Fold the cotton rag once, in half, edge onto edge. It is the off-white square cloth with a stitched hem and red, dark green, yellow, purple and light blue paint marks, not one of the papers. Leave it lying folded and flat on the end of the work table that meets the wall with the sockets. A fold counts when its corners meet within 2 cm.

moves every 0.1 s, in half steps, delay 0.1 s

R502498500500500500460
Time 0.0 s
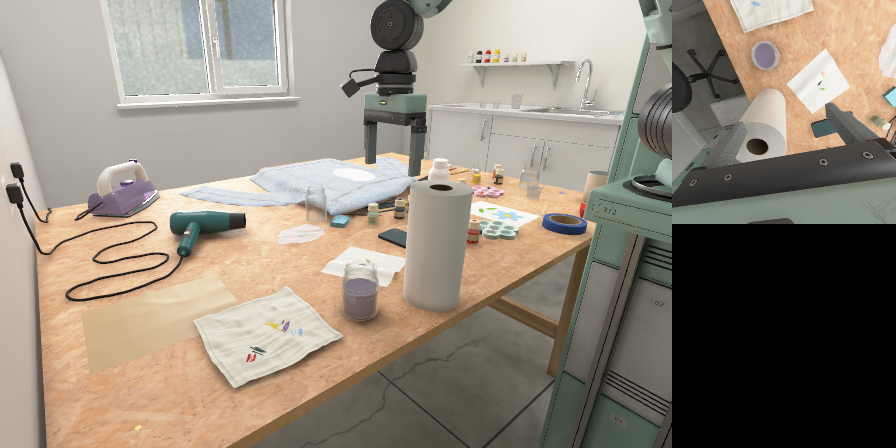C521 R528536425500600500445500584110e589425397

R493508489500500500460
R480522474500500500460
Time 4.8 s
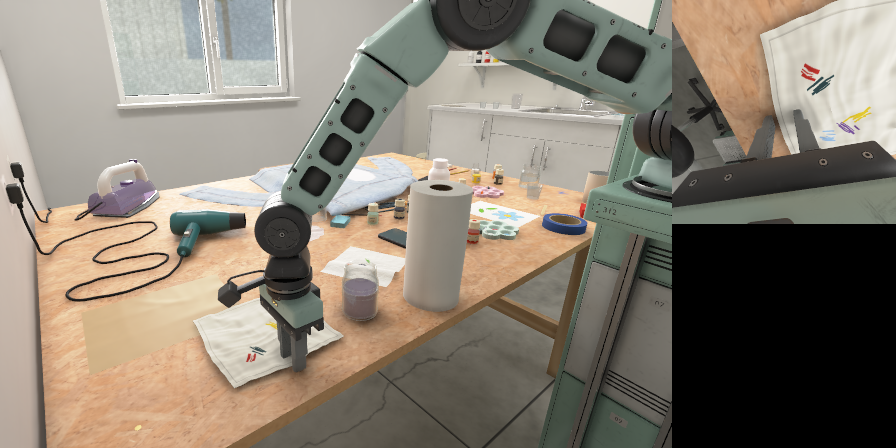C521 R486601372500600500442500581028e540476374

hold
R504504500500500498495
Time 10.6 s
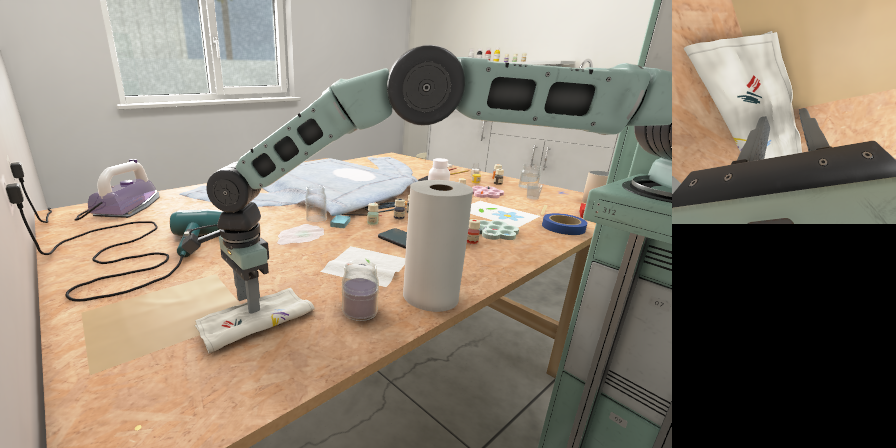C521 R461598408501600500442501582042e535499397

R504460500
R510434499
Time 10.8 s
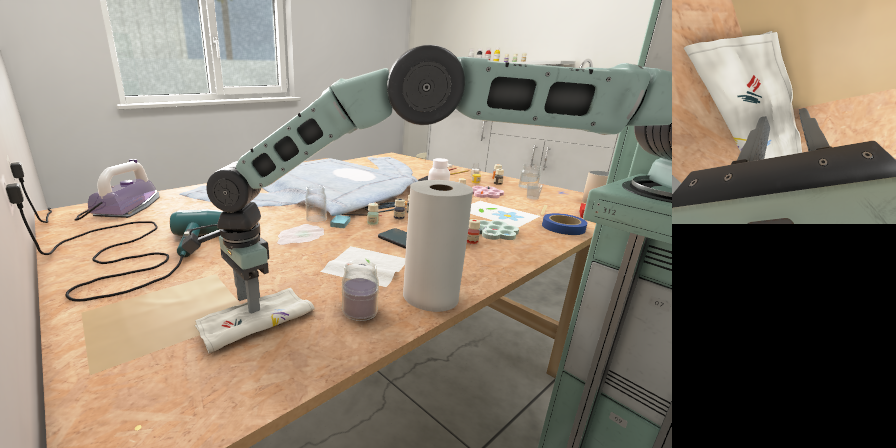C521 R461597408501600500442501582042e535498397

R520420496
R528412496
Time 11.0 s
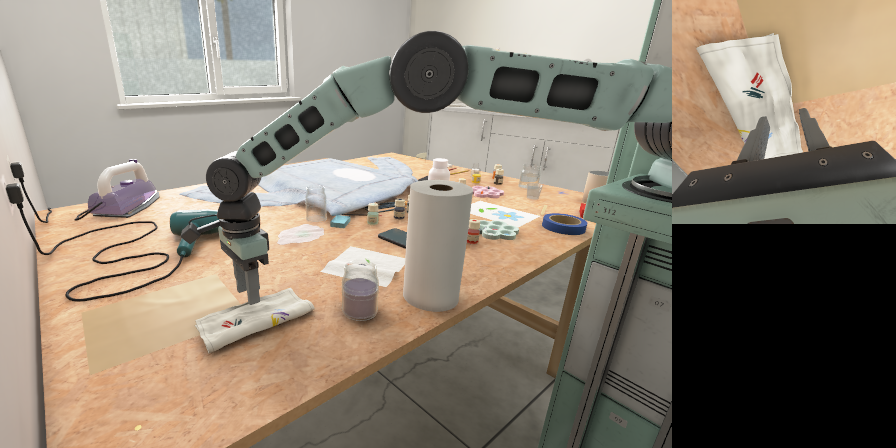C521 R461592408501600500442501582042e536493396

R532414495
R530428497
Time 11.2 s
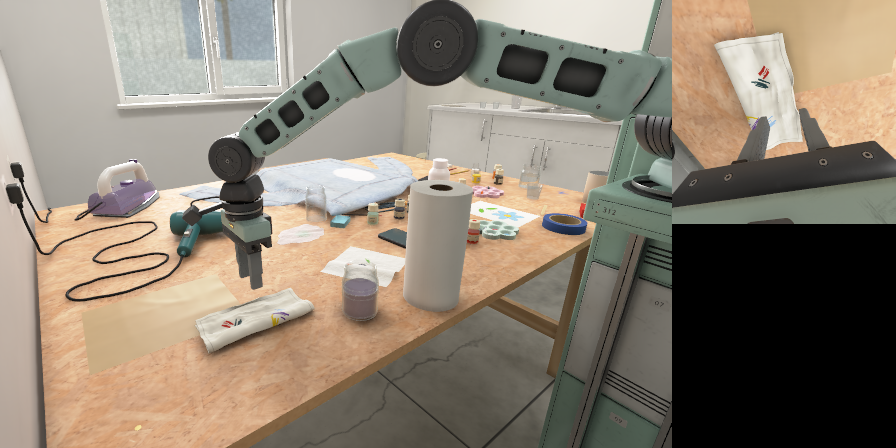C521 R464583408501600500442501582042e538484396

R524444496
R516466497
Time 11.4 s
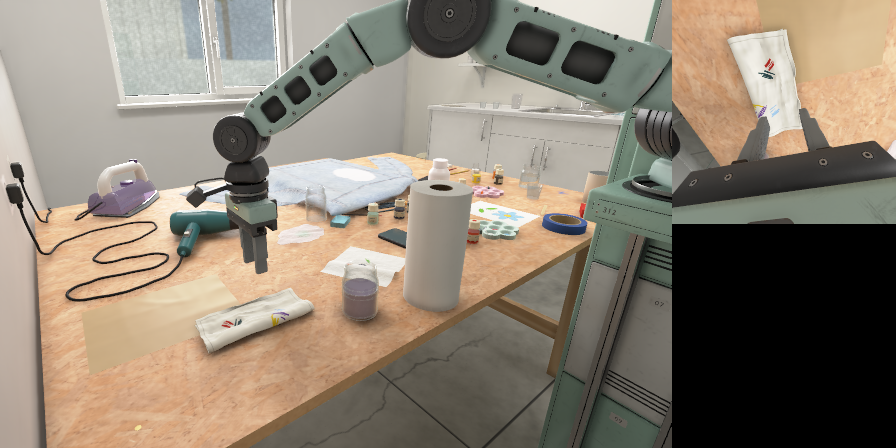C521 R467576407500600500442501582042e541476396

hold
hold
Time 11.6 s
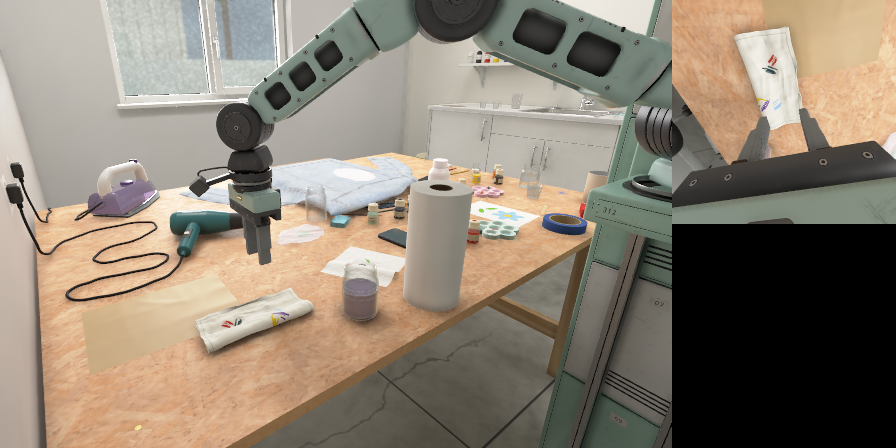C521 R468572407501600500442501582042e542472395

hold
hold
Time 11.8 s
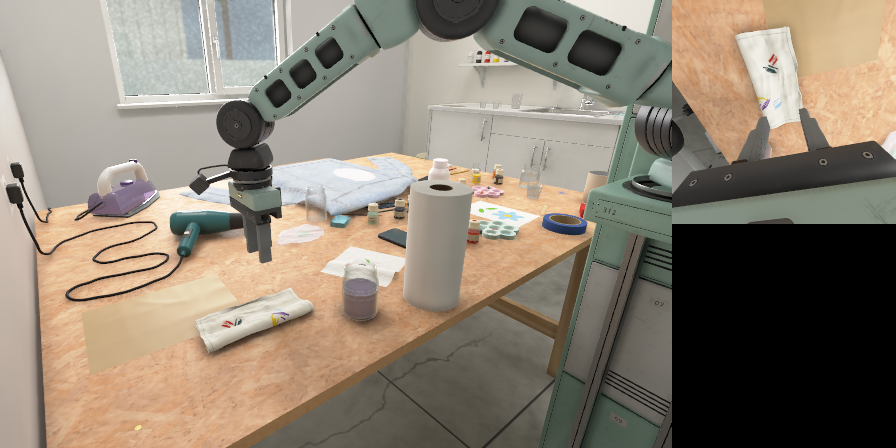C521 R468572407501600500442501582042e542472395

hold
hold
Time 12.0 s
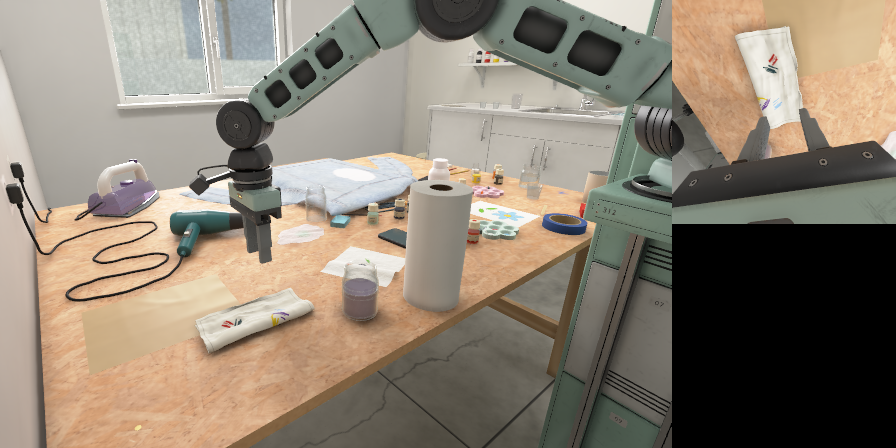C521 R468572407501600500442501582042e542472395

hold
hold
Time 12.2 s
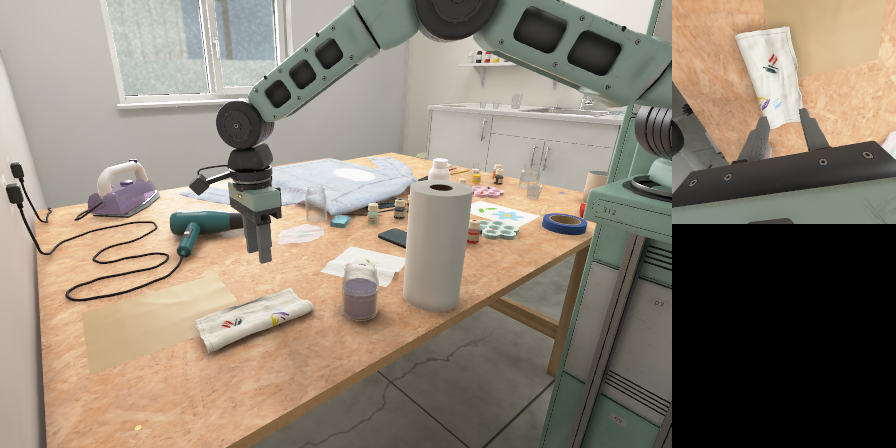C521 R468572407501600500442501582042e542472395

hold
hold
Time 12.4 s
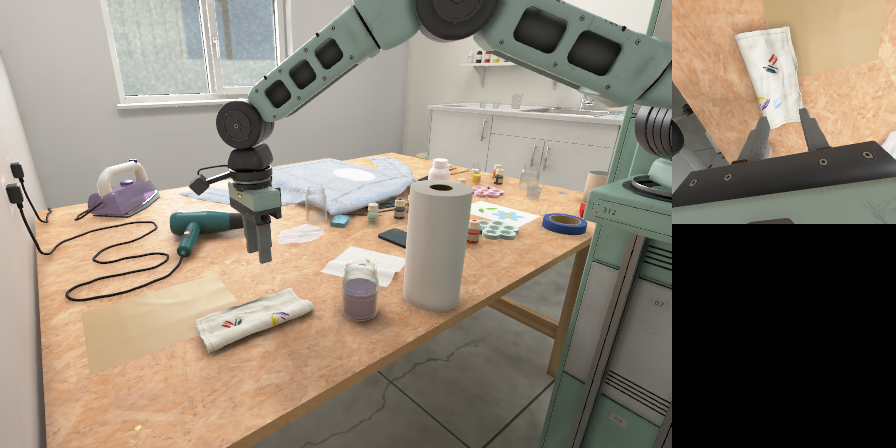C521 R468572407501600500442501582042e542472395

done
